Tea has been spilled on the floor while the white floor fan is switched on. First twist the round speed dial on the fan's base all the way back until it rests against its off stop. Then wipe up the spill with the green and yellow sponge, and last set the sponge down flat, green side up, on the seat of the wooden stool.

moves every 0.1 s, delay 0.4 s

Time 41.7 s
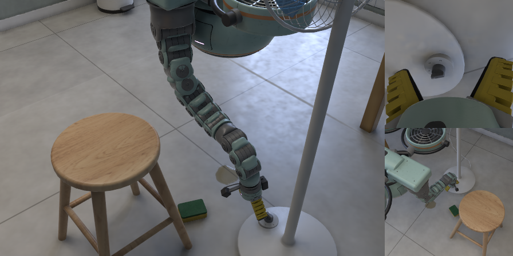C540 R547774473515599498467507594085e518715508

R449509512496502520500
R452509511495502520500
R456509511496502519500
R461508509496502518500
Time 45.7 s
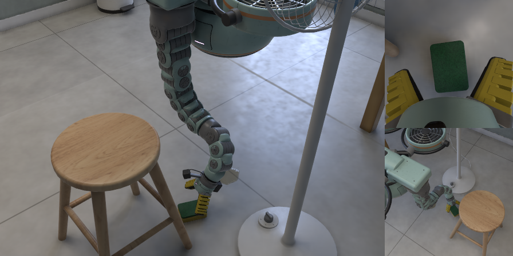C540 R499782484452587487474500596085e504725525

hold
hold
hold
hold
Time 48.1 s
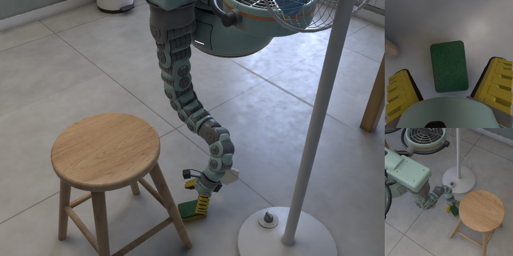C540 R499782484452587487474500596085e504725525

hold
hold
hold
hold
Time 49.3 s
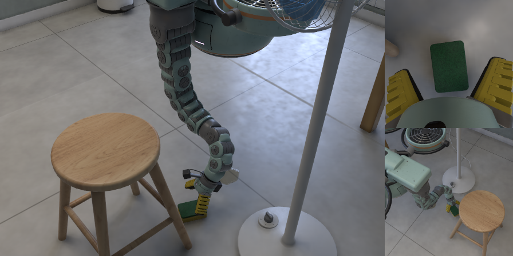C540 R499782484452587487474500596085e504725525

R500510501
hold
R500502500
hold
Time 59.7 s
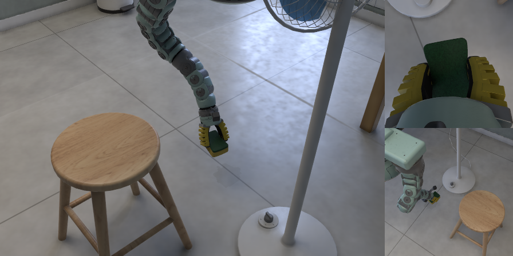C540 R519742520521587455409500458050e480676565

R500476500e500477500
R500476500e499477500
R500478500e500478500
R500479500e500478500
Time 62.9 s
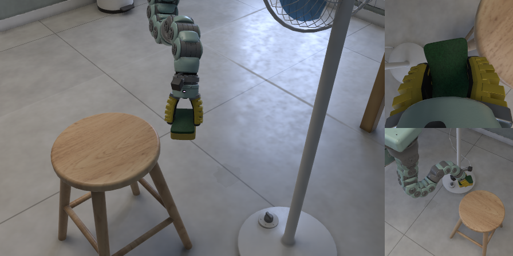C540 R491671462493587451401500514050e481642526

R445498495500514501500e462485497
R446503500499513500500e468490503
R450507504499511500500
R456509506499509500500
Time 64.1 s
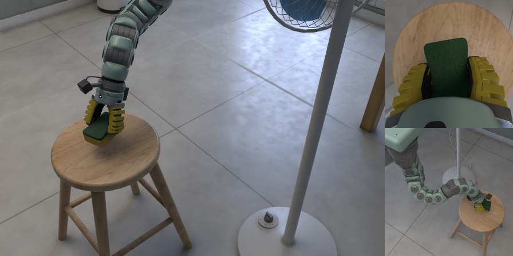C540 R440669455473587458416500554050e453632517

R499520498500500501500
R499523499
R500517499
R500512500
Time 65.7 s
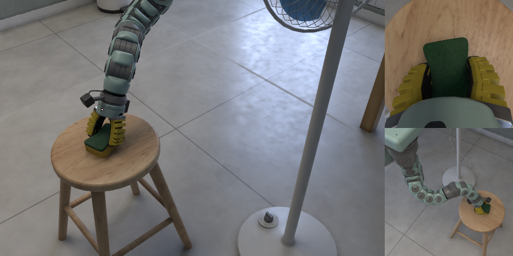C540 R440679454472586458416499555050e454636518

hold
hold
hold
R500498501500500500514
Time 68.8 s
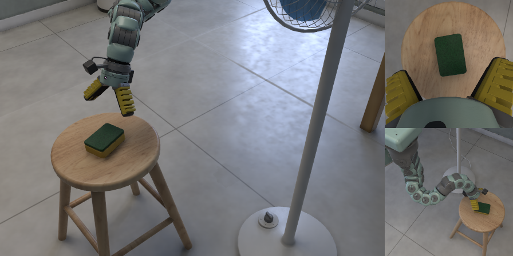C540 R444659461472587458416500555087e451627521

done
